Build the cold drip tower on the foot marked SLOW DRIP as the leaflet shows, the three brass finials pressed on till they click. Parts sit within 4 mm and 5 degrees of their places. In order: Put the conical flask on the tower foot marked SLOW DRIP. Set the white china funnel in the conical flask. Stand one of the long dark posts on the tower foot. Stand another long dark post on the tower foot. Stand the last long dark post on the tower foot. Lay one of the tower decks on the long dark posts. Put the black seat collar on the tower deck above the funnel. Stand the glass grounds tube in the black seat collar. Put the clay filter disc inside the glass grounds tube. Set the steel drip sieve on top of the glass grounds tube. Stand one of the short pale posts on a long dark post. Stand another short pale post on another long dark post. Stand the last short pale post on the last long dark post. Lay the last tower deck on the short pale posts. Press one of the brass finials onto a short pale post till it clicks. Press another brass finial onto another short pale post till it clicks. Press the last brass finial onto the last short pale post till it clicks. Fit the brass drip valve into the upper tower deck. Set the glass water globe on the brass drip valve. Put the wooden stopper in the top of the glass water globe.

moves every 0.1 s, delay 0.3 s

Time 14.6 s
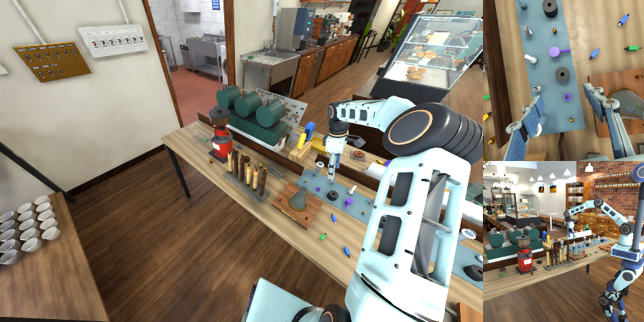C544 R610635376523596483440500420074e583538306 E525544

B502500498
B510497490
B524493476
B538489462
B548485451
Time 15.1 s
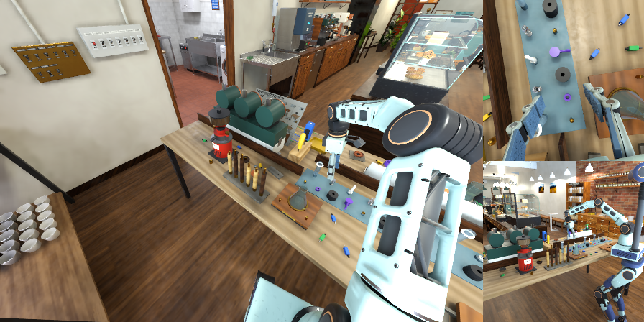C543 R610634376523596483440500420074e582538306 E525544

R501501501 B554483446
B554483445
B551484448
B542487457
B530491469
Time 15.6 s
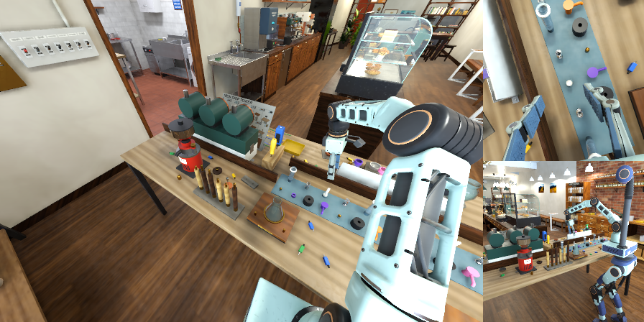C544 R610635376523596483440500420074e579538304 E525544

B515495484
hold
hold
hold
hold
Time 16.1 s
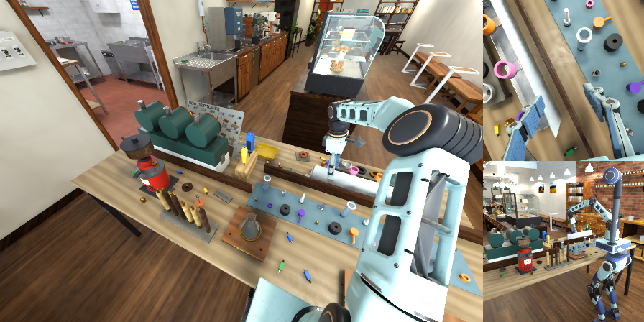C544 R610635376522596483440500420074e582539305 E525544

hold
hold
R503495502500497499500
R507490506499494499500
R511485510499490498500
R516483513498487497500
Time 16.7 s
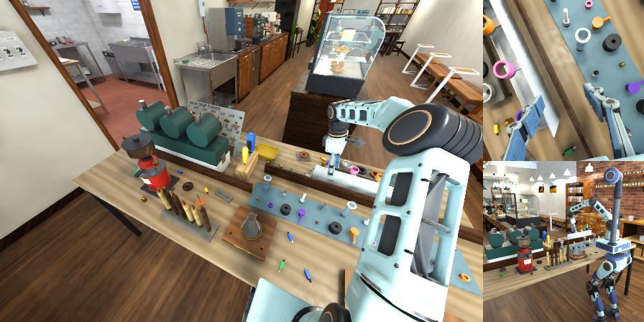C544 R610635376523596483440500420074e583539306 E525544

R519483516498485497500
R520485517498483496500
R521488518499482496500
R521491518499482496500
R521494517499484496500
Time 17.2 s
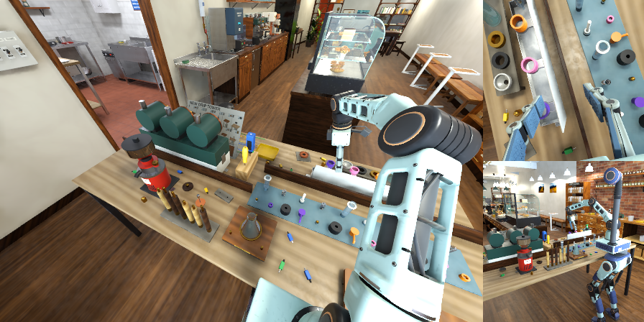C544 R617627382530594486458500409074e582541307 E525544

R518496516500485496500
R514498513501488496500
R511499509501491497500
R511501510500491498500
R513502511500490498500
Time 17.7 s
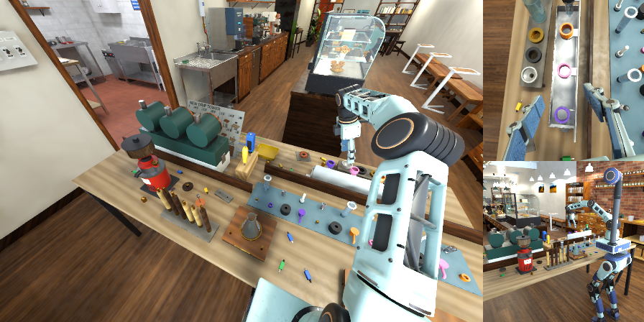C544 R628622391539592495489499401074e583545310 E525544

R516505514501487497500
R518508516501484496500
R519513517501483496500
R519518518501483496500
R520524517502483495500
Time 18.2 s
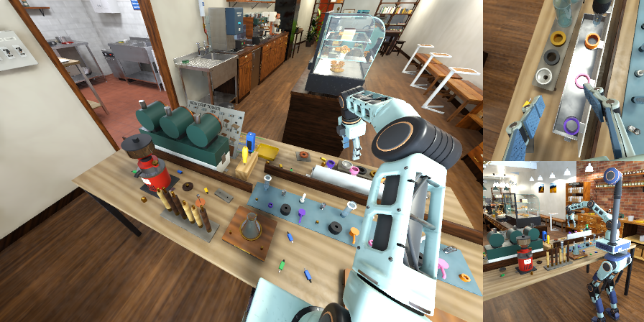C544 R635623398544590504509500400074e585547310 E525544

R519529517502483496500
R516533515502484497500
R515534513503485496500
R511529509502488497500
R506520506501493499500
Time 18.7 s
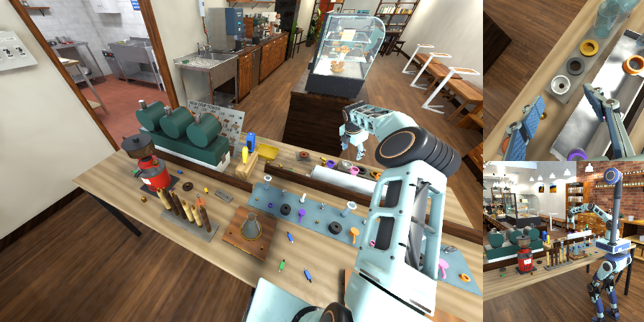C544 R646634407546586520541499409074e591554311 E525544

R503509503501497500500
R501503501
hold
R499500500
R500501499
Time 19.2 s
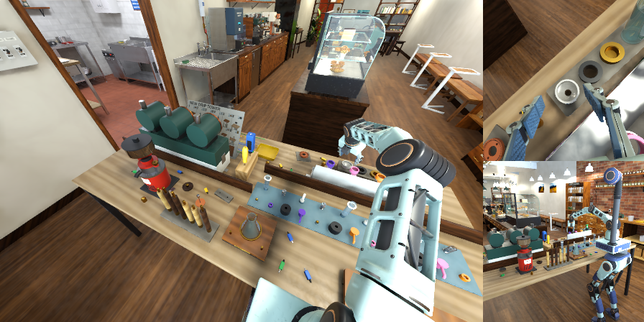C544 R651648411545584530557500417074e595560310 E525544

R501505498501499499500
R503510498e505503498
R506515500
R509520502
R510520504
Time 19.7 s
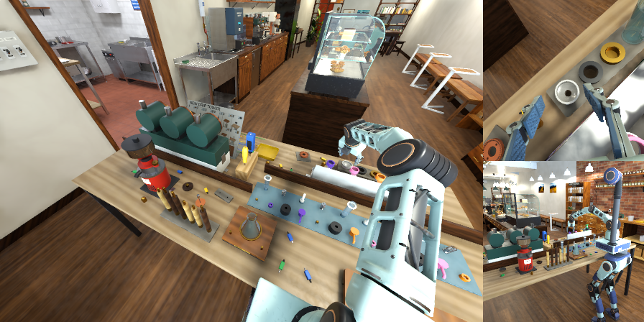C544 R651648411545584531557500418074e596560310 E525544

R509518505
R507513505
R505509504
R502505502
hold
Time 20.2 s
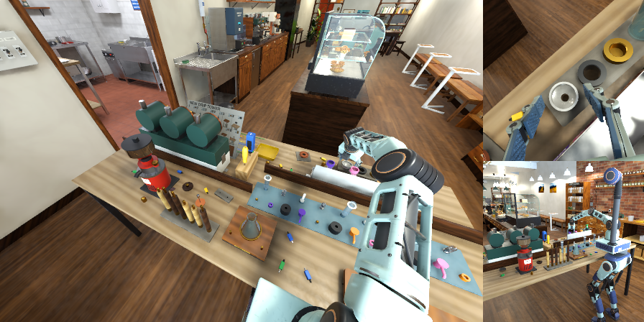C544 R655658413545584531557500418074e597569312 E525544

R500500500
R500500500500500500470
hold
R500500500
hold
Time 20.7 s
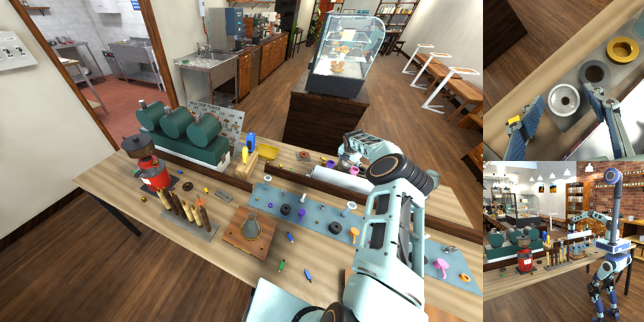C544 R656660414545584532557500418074e597573313 E525544

hold
hold
R500499500
R500495500
R500490500
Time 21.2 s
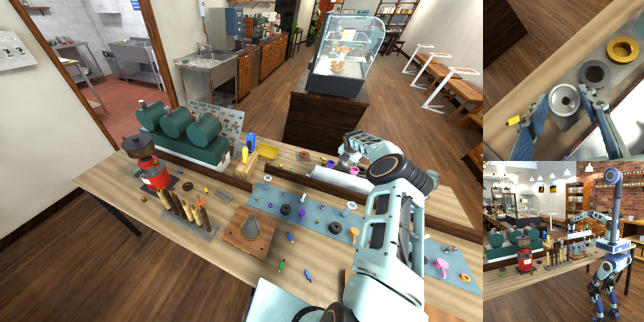C544 R656660414545584532557500418055e597573313 E525544

R500485500
R500483500
R500484500
R500488500
R500493500
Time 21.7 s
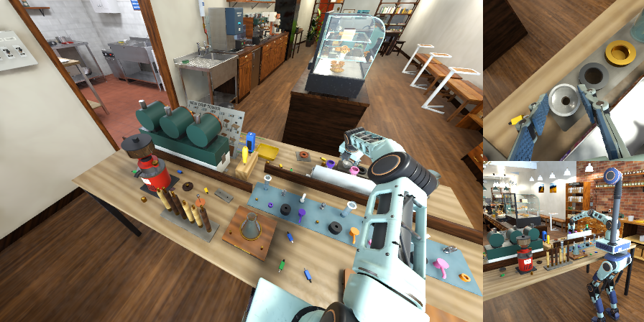C544 R656657414545584531557500418055e597571313 E525544

hold
hold
hold
R495494497500502500500
R490485494500504500500
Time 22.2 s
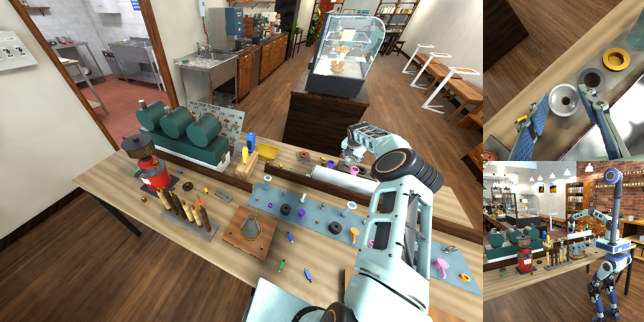C544 R656651414545584532557500418055e597568312 E525544

R482473490500507500500
R475466485500510500500
R470462481499512500500
R468462479499513501500
R465464478499514501500e480467491
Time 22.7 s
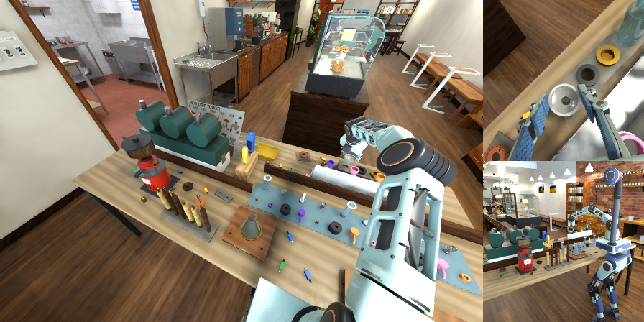C544 R651643410547583529551501414055e595560310 E525544

R463467476499515500500e479470491
R460470475499515500500
R459472475499516501500
R458476474499517501500
R457480473499517501500
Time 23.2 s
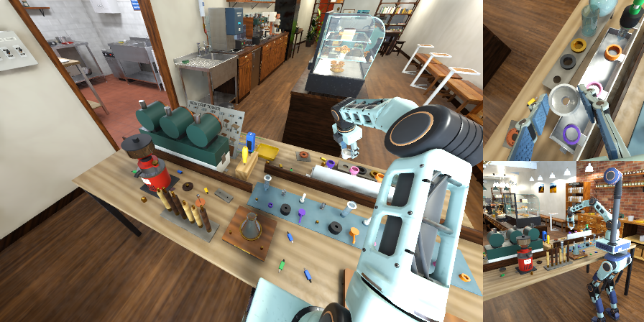C544 R632624398553583516527501404055e584539305 E525544

R455483472499517500500
R454485472499517500500
R453489471499517501500
R453492471499517501500
R459495474499516501500
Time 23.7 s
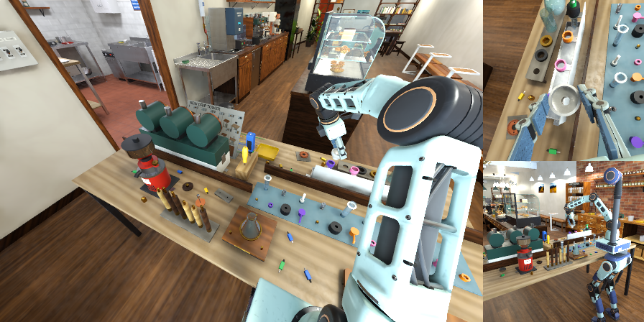C544 R609612384555583499497501400055e571527301 E525544

R465498479499513501500
R474500485499510501500
R480500488499508501500
R476501485499509501500
R468501480500511500500
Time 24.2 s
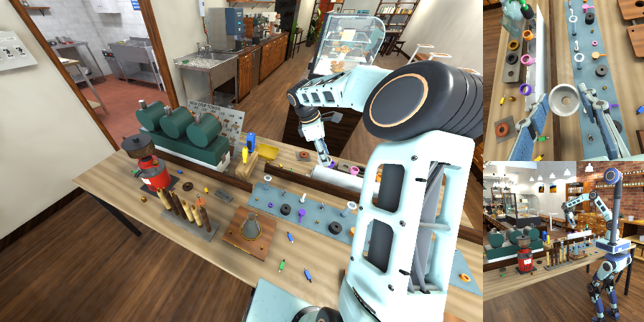C544 R587608370553584484470501405055e561522298 E525544

R459502476500514500500e490498499
R454504472499516500500e490499500
R454506471499517501500
R453507471499518501500
R453509471499518501500
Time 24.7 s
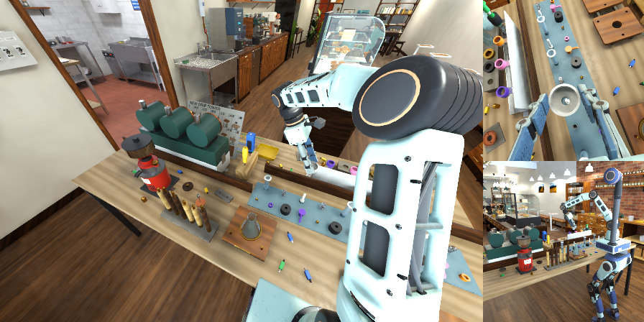C544 R570609360548584474450501413055e556520298 E525544

R454510472500517500500
R454512472500516501500
R454515473500517501500
R455518474499517501500
R456520474499516501500
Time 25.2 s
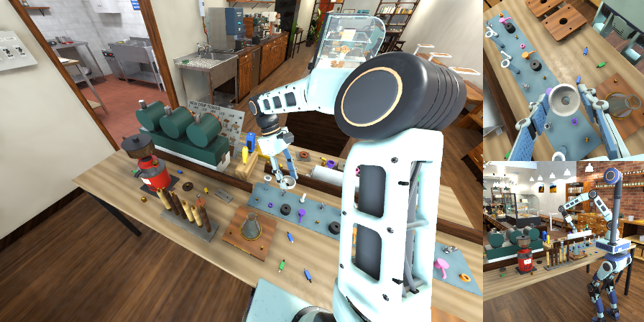C544 R544614344537584460426501433055e549520297 E525544

R459521475500515501500
R463521477500514501500
R472517483500511501500
R482512490500507501500
R491506495
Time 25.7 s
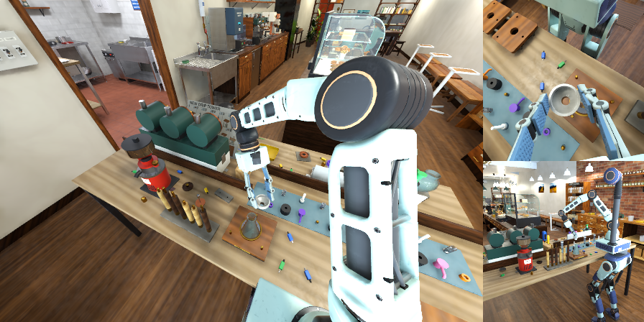C544 R521624329524584450409501458055e543520299 E525544

hold
R500500500
hold
R500500500
R500502499
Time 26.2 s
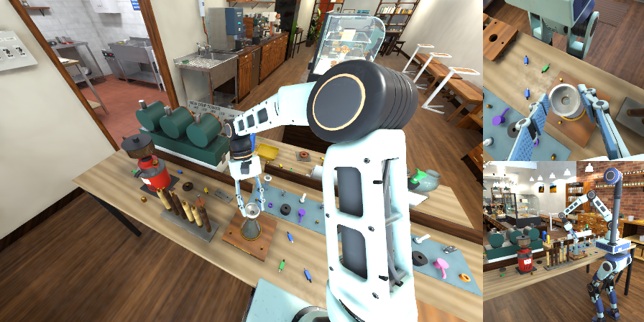C544 R514628325518584448406500466055e541521299 E525544

R500504498
R500505498
R500505499
R500505499
R500505500
R500505500
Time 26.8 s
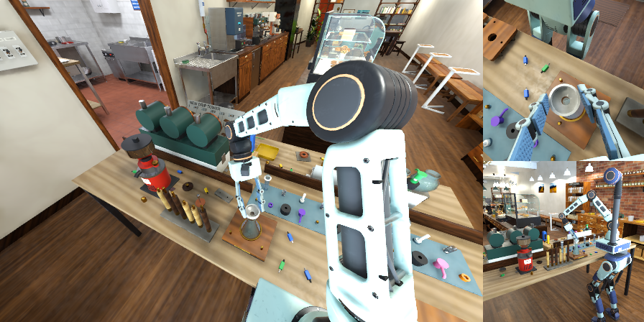C544 R514630325518584448406500466055e541522300 E525544

R500505500
R500505500
R500505500
R500505500
R500505500
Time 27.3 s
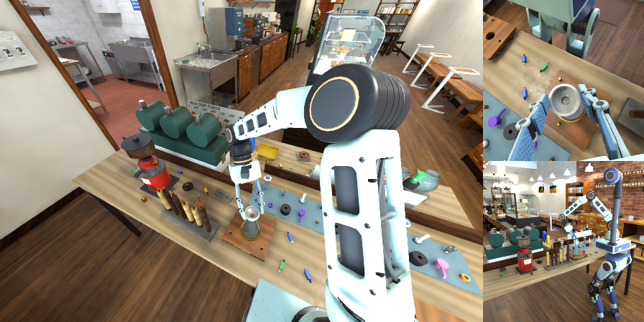C544 R514633324518584448406500466055e540523301 E525544

hold
hold
hold
R500500500500500500513
hold
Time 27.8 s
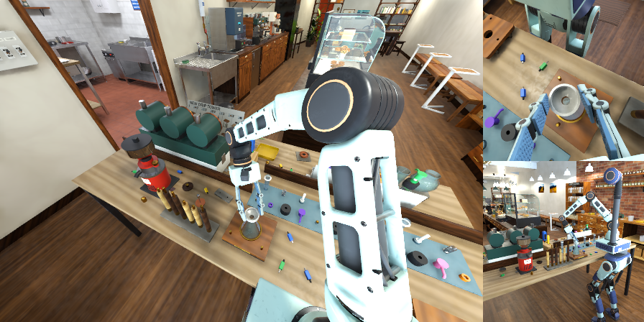C544 R514635324518584448406500466055e540524302 E525544

hold
hold
R500497502
R499492506
R497485510501501500500
R495479514502501501500
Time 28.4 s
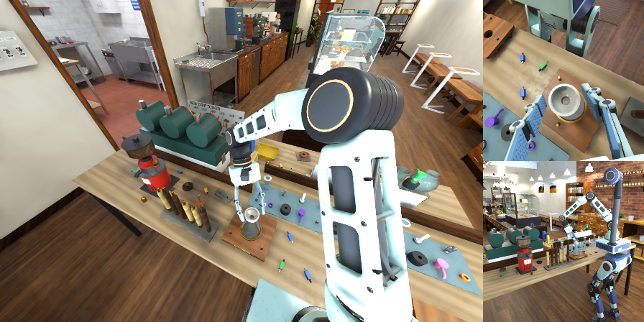C544 R514635324518584448406500466068e540524302 E525544

R495478516505501502472
R496481517510503503500
R496485516513504504500
R497487515514504504500
R498489513512503504500
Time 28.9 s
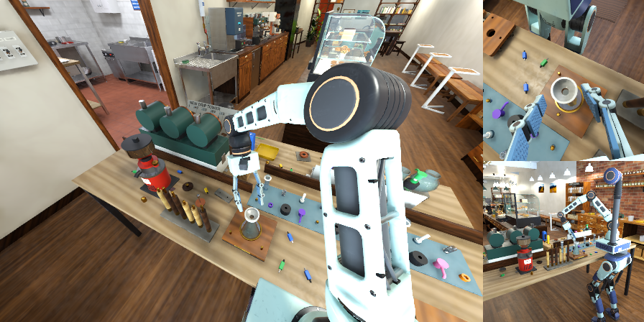C544 R512627331516586452405500467065e540522300 E525544

R498492509508502503500
R498496506505501501500
hold
R500500500
hold
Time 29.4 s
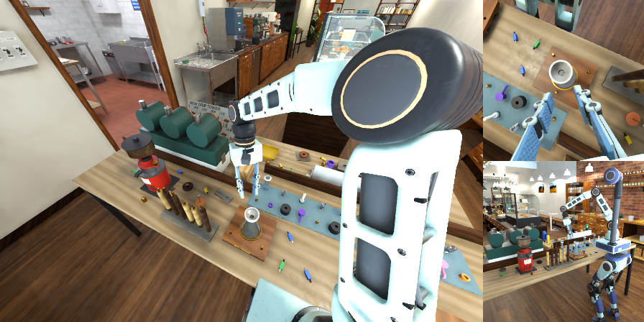C544 R511620338508595471404500473040e543514290 E525544

hold
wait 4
R499500499 B496501500
B486504500
R499500499 B473508500
B461511499
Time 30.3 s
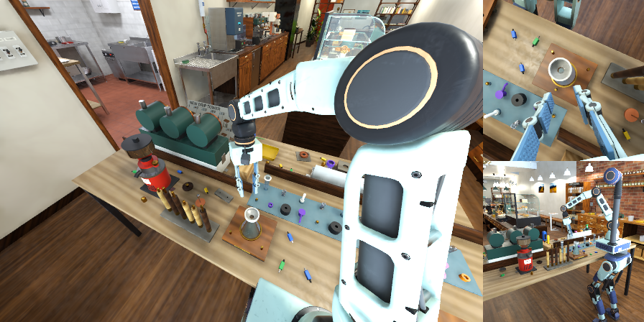C544 R510620339508596472404500474040e543513289 E525544

B451514499
B444516499
B442516499
B446515499
B452514499
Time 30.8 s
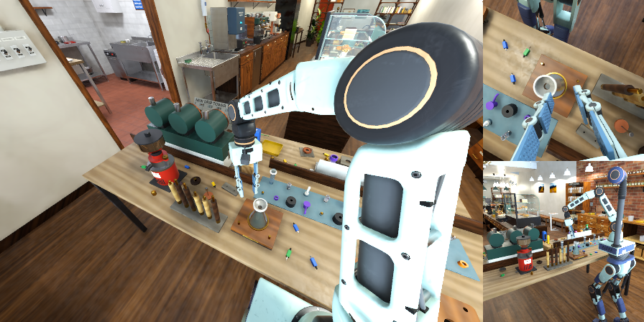C544 R510620338508596472404500474040e542513288 E525544

B461512499
B474508499
B488503500
hold
hold
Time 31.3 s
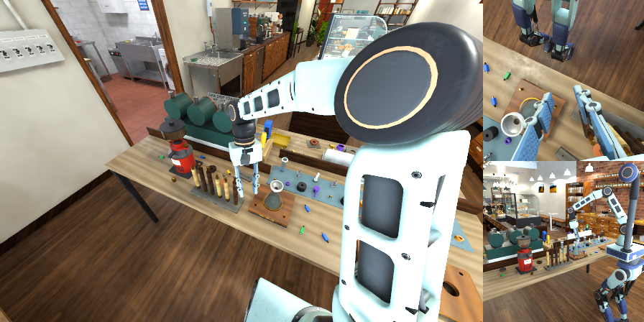C543 R510620339508596473404501474040e543513289 E525544

hold
hold
hold
R497501507502500501500
R494501514505501501500
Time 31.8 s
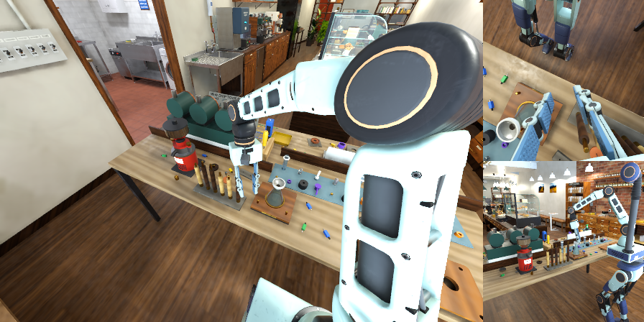C544 R510620338508596473404500474040e543513288 E525544

R489502524509502502500
R485503533512502503500
R484503537513502504500
R484503536513502504500
R488502529510502503500
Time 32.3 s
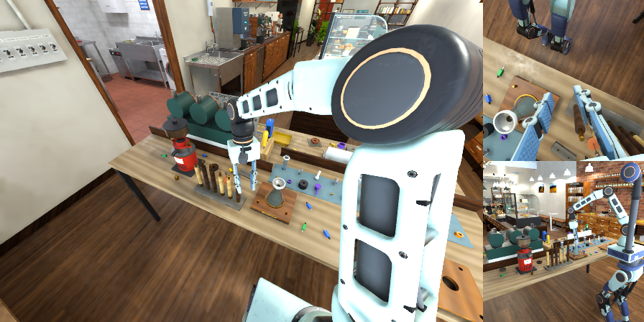C544 R508620344506598480403500475040e542514289 E525544

R492502519507501501500
R497501509
R499500502502500501500
hold
hold
